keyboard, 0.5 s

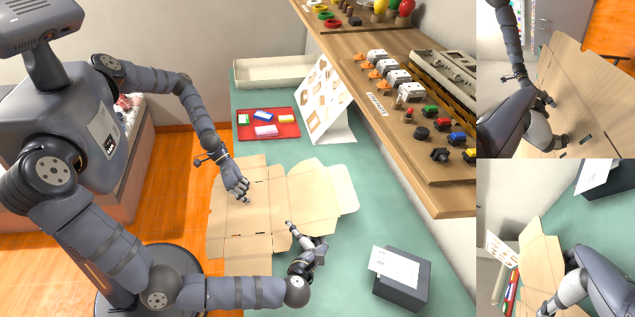R 170 743 499, -18 5 98, 89 43 14, 70, tips 15 -12 123, 16 101 125, 6 44 75, -10 40 66, -21 39 60. L -4 789 680, 68 73 -1, 1 0 100, 37, tips 15 -11 124, 15 -83 125, 6 -44 74, -10 -40 66, -21 -39 60. Base. Camera 1664, -3 68 74, 100 4 0

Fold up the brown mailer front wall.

R> a13 r21 s5 k3 q3 l6 x1 middle 1 -1 0 L> d3 f21 w1 l2
